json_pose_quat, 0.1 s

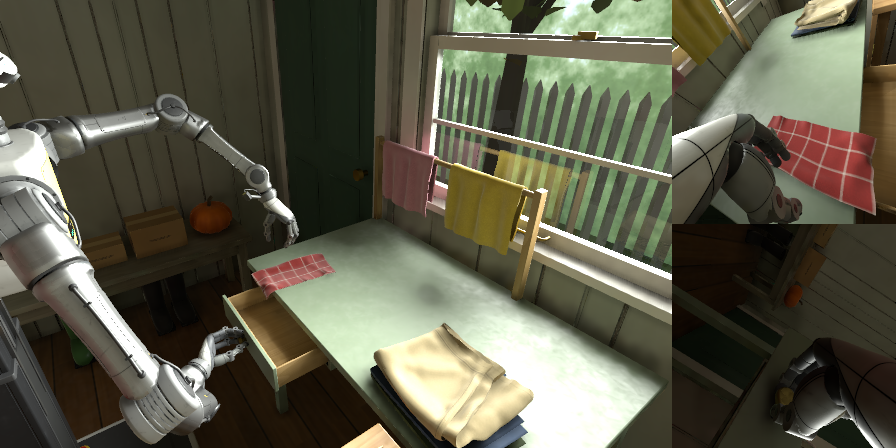R 449 -123 727, 99 0 -10, 0 100 -1, 10, tips 17 38 133, 23 65 134, 6 64 133, -11 63 131. L 685 81 903, -22 7 -97, -68 70 21, 49, tips 13 -18 134, 25 -84 135, 7 -84 136, -12 -85 132. Base. Camera 193 -1049 1598, 48 74 -46, 83 -55 -2
{"right": {"position": [0.449, -0.123, 0.727], "rotation": [0.671, -0.003, 0.742, -0.003], "gripper": 0.010, "thumb": [0.017, 0.038, 0.133], "index": [0.023, 0.065, 0.134], "middle": [0.006, 0.064, 0.133], "ring": [-0.011, 0.063, 0.131]}, "left": {"position": [0.685, 0.081, 0.903], "rotation": [0.088, 0.379, -0.918, -0.077], "gripper": 0.049, "thumb": [0.013, -0.018, 0.134], "index": [0.025, -0.084, 0.135], "middle": [0.007, -0.084, 0.136], "ring": [-0.012, -0.085, 0.132]}, "base": [0.000, 0.000, 0.000]}

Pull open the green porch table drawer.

{"right": {"position": [0.447, -0.121, 0.729], "rotation": [0.670, 0.001, 0.743, -0.002], "gripper": 0.000, "thumb": [0.016, 0.071, 0.117], "index": [0.022, 0.046, 0.126], "middle": [0.006, 0.059, 0.131], "ring": [-0.012, 0.063, 0.131]}, "left": {"rotation": [0.088, 0.379, -0.918, -0.076], "gripper": 0.050, "thumb": [0.014, -0.018, 0.134], "middle": [0.007, -0.084, 0.135]}}
